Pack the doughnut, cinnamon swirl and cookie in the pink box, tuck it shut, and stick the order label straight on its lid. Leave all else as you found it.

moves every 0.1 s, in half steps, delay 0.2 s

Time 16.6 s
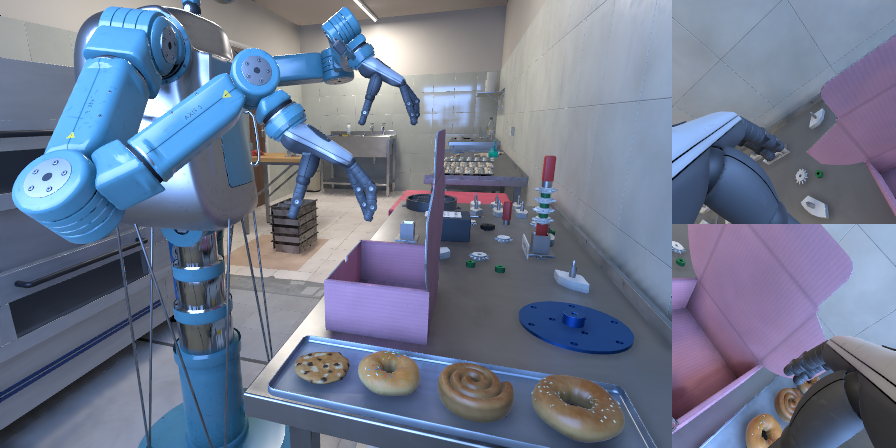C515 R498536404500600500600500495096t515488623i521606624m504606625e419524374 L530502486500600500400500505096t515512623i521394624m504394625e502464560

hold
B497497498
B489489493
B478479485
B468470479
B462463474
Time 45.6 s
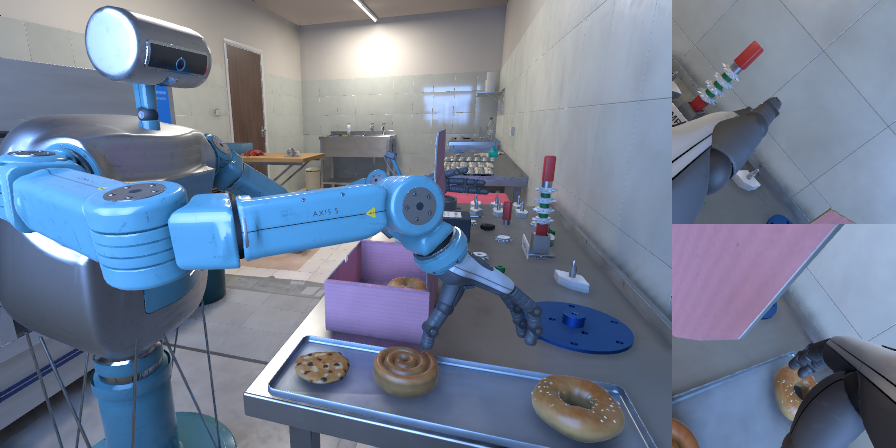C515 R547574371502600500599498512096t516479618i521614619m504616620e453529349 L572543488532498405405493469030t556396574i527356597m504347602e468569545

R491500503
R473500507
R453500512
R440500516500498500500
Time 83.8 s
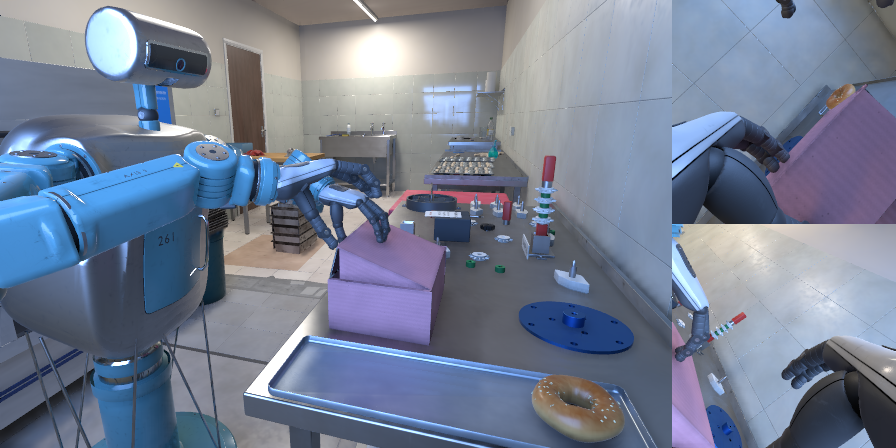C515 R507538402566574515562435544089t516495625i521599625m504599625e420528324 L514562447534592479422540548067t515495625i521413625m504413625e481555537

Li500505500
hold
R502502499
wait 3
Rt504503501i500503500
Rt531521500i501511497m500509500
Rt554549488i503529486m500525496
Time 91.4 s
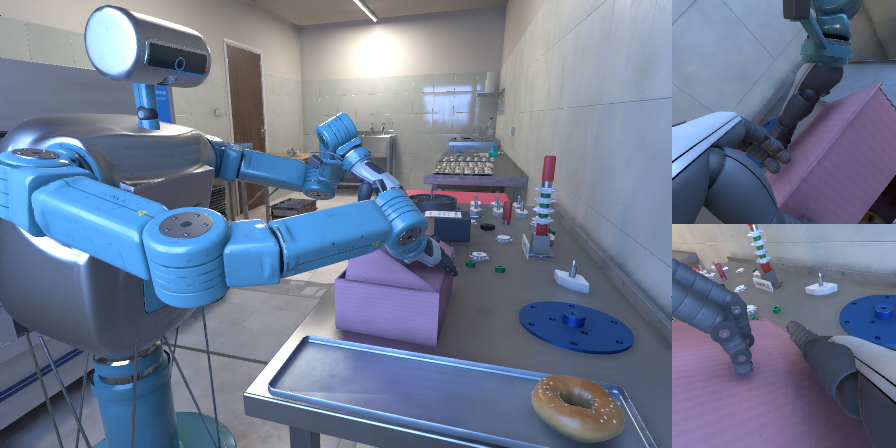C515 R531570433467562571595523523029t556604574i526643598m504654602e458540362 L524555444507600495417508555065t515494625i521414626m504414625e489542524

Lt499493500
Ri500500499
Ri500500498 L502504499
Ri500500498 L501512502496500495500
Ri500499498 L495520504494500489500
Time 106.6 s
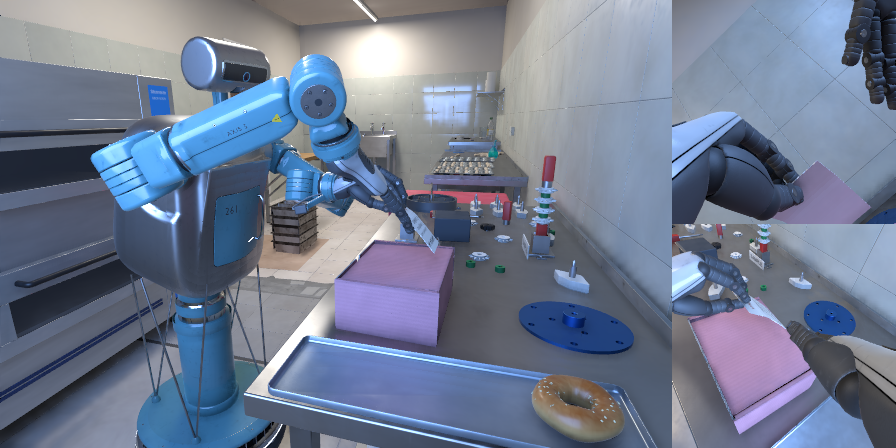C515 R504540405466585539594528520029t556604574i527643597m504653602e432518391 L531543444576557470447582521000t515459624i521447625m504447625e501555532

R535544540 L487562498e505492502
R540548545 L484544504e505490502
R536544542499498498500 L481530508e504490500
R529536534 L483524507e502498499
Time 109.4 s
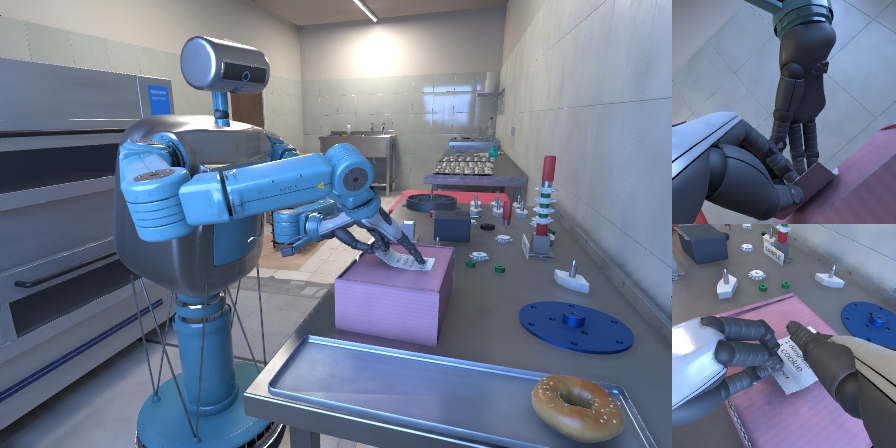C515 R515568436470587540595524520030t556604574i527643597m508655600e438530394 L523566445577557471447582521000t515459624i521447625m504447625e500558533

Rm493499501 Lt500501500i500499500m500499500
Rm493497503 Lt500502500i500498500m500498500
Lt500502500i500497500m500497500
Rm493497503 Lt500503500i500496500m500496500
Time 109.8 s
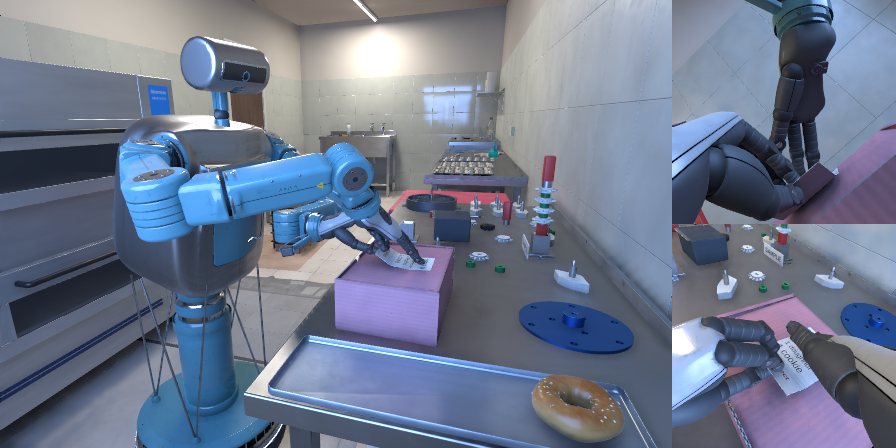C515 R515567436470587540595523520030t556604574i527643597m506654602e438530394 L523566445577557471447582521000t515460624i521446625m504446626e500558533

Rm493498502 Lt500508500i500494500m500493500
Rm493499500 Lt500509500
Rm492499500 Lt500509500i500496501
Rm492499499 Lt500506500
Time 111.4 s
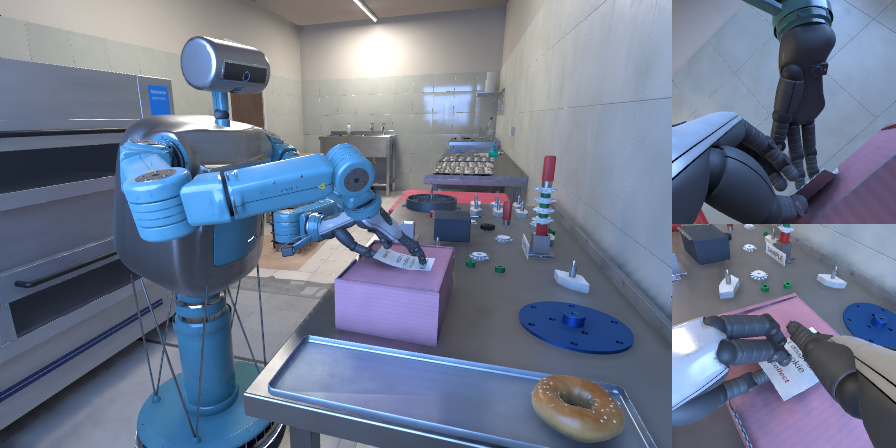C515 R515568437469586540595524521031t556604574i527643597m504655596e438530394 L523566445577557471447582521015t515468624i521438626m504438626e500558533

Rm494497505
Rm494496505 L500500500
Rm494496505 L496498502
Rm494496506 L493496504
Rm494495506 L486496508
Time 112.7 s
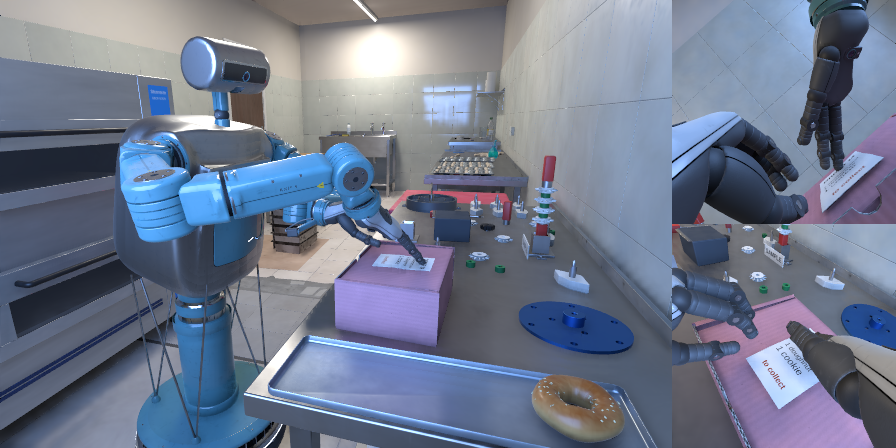C515 R516567437470587540595523521030t556604574i527643597m503654601e438530394 L526564460566566464442575533015t515468624i521438626m504438626e509560553

R513508516m497495505 L508522507
R495510521 L503516501
R471512522m499497503
R455510522 Lt500503501
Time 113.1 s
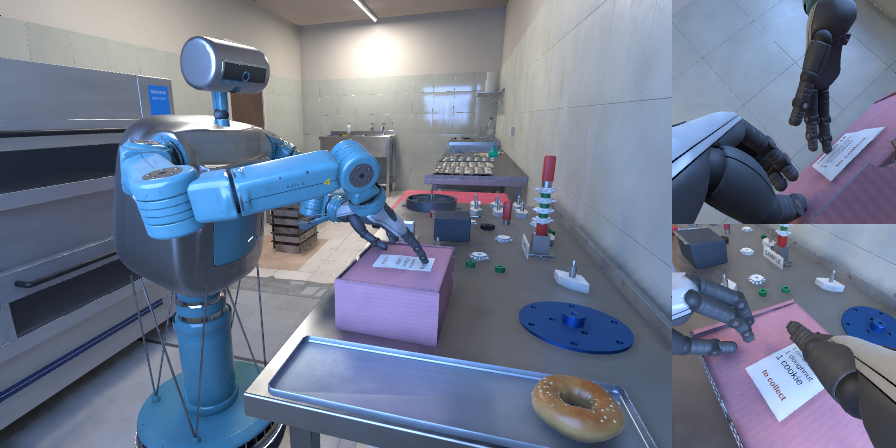C515 R517566439470587540595523520029t556604574i527643597m500653602e440530396 L528568462559571461441571539013t515466623i521438626m504438626e510559560

R448508521m500495506 L502506499t500505502
R448508521m501494507
R449508518m502493507 Lt499506502
R451508510m502493508 Lt499507502
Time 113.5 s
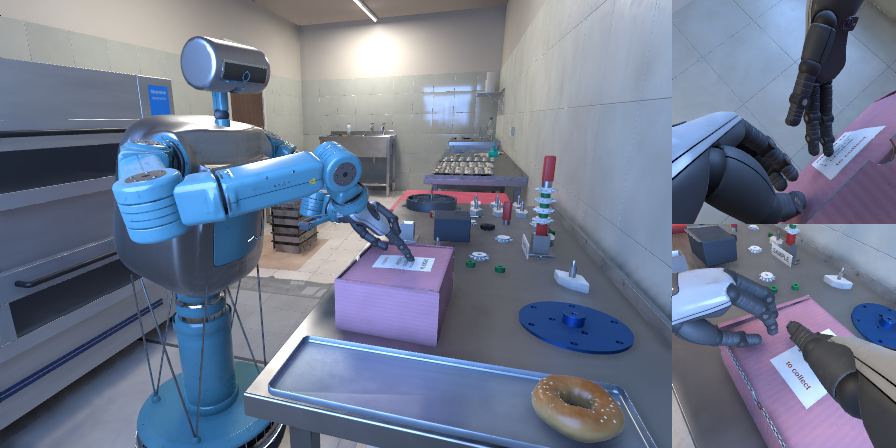C515 R508567444469586540595524520030t556604574i527643597m501655600e433531392 L528568463559571461441571539012t516465624i521438626m504438626e510559560

R455506501m502494507 Lt499508502
R466506484m501494506
R483506468 Lt499509501
R512504462m498495505 Lt499510501
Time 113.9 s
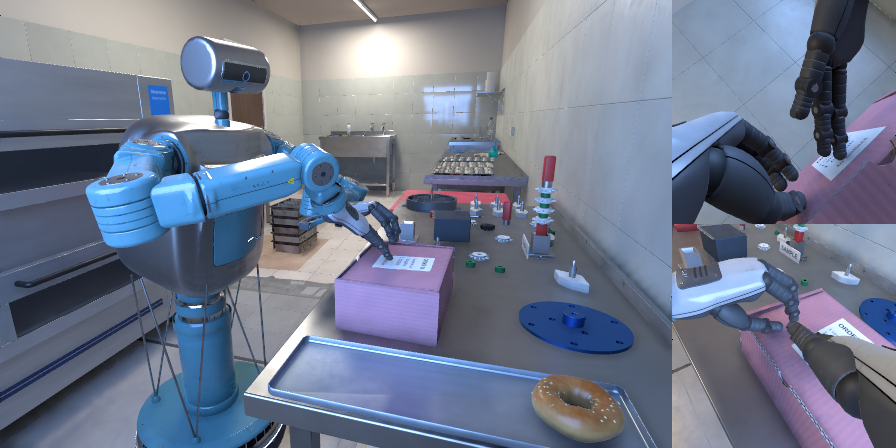C515 R499567444469586540595525520029t556604574i527643597m506652603e426531389 L528568463559571461441571539012t515465624i521438626m504438626e510559560

R538504464e527492508
R554504469m495497503 Lt499511502
R563506473m495499501 Lt499511502
R562506476m494500500
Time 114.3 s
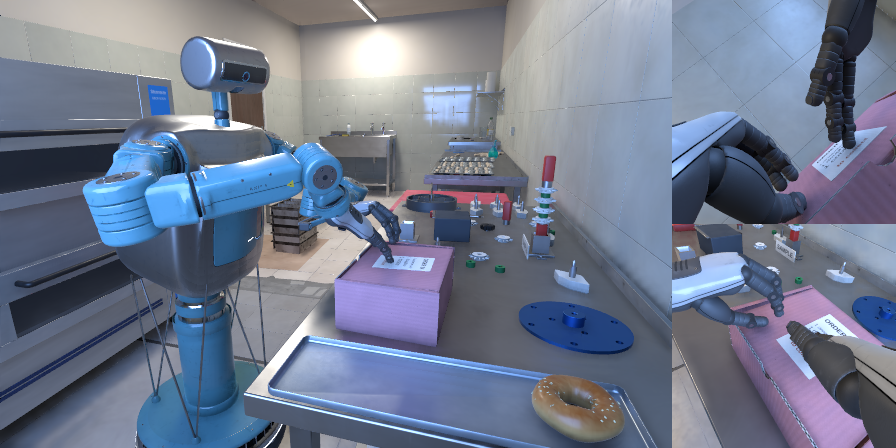C515 R505567437468586540595525521027t556604574i527643597m510648607e429530390 L528568463559570461441571539013t515466624i521438626m504438626e511560560

R558504481m490501499 L502506499t499512502
R536490487m489501499 L502494499
R510474490m491501499 L503480501501500502500t499512502
R486454478m492501498 L507462510501502502500t499511502
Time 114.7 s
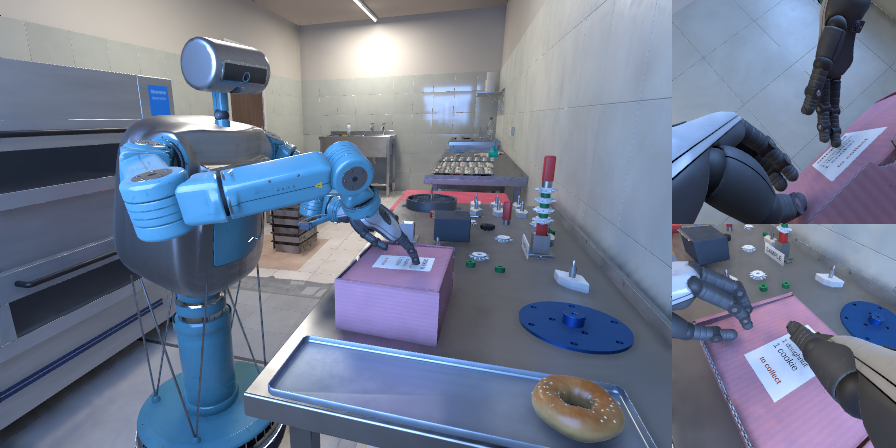C515 R516566434468586540594525521028t556604574i527643597m506649606e439530395 L528567462559571461441571539016t515469624i521438626m504438626e511559560

R467440463m500504496 L514450522502504504500t499503501e520464525
R454442447m503504497 L528450540505510504500t500494499
R447448438m505503498 L536456551506514508500t501491499
R442452433m503500500 L542460557506514508500
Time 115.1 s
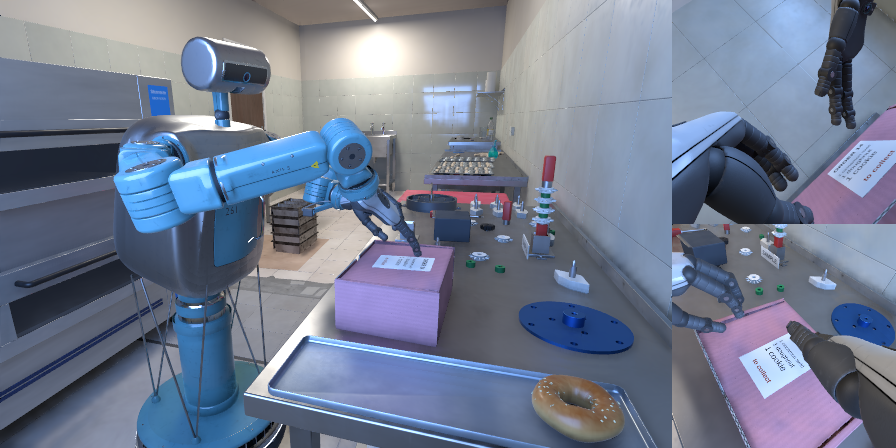C515 R510555427467586540594526521029t556604574i527643597m501653602e434525392 L531558467556573460441569543023t514476626i521438626m504438626e514553565

R442450433 L540460558506514508500t501496499
R442450433e453476484 L540460558506516508500e508448584
R443452435 L542460557506516508500
R449460443 L536464551506512508500
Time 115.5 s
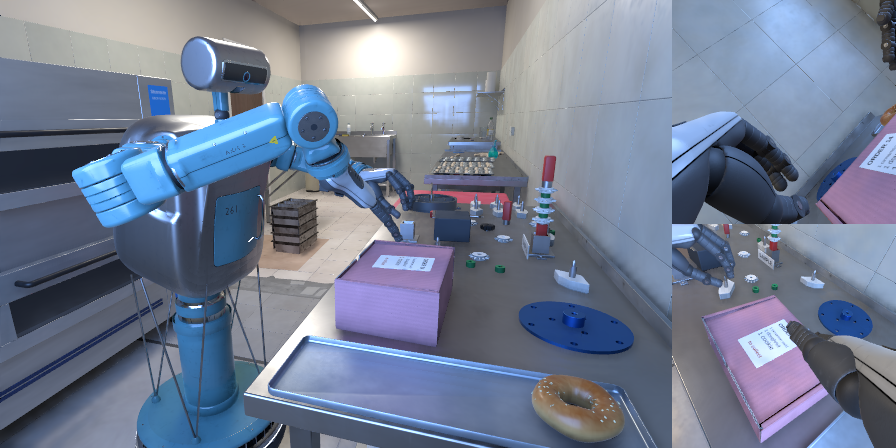C515 R498545413467586540594526521029t556604574i527643597m504653602e424522388 L539550479547578458442563552016t515469624i521438626m504438626e517544583

R460468455 L528474540506510506500
R479482473 L517486523
R493494490
hold
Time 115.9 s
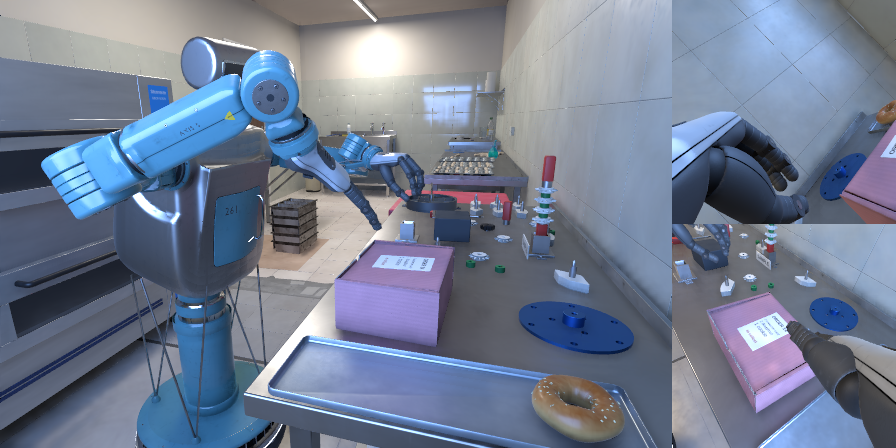C515 R489538403467586540594526521029t556604574i527643597m504653602e418519386 L545544487541581458444559559016t515469624i521438626m504438626e516537594

hold
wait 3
R503500501
L498500501
hold
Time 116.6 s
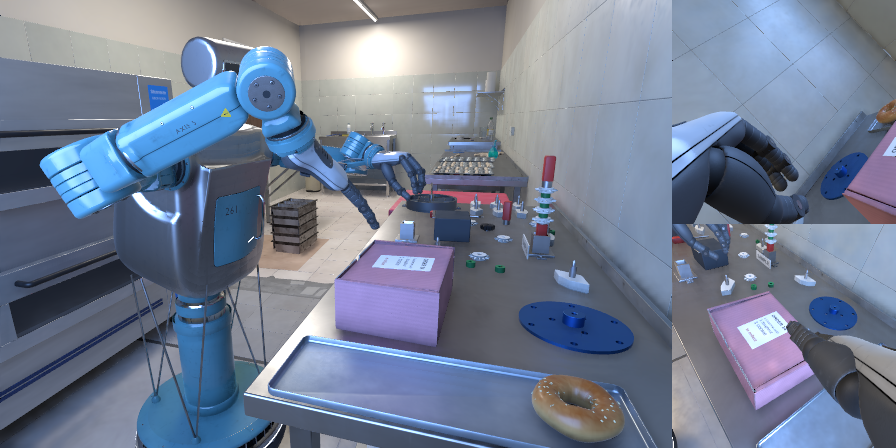C515 R490538403467585540594527521029t556604574i527643597m504653602e418519387 L545544487541581458444559559016t515469624i521438626m504438626e516537594

hold
hold
hold
hold
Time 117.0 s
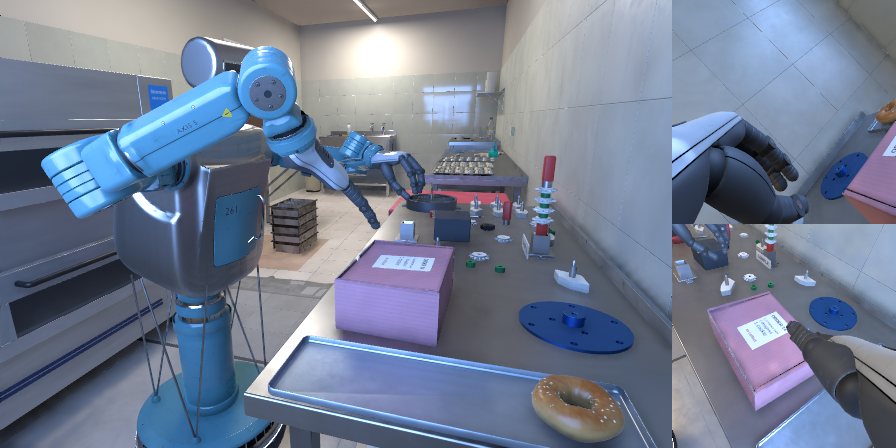C515 R490538403467585540594527521029t556604574i527643597m504653602e419519387 L545544487541581458444559558016t515469624i521438626m504438626e516537594

hold
hold
hold
hold
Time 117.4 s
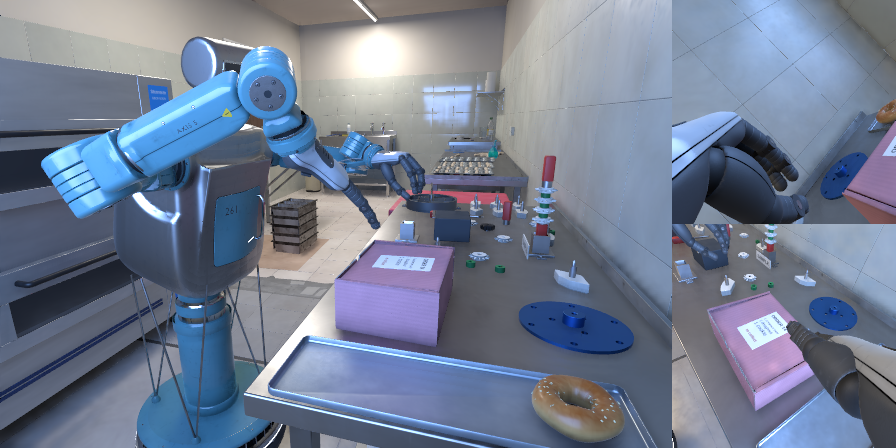C515 R490538403467585540594527521029t556604574i527643597m504653602e419519387 L545544487541581458444559559016t515469624i521438626m504438626e516537594

hold
hold
hold
hold
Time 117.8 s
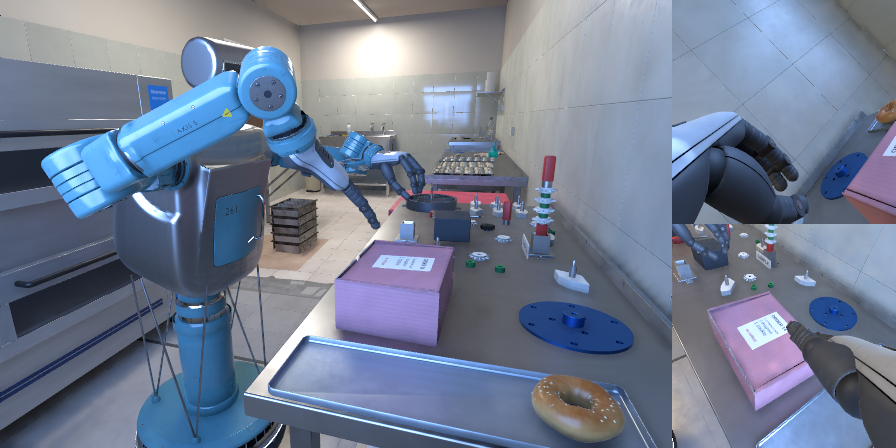C515 R490538403467585540594527521029t556604574i527643597m504653602e419519387 L545544487541581458444559558016t515469624i521438626m504438626e516537594

done
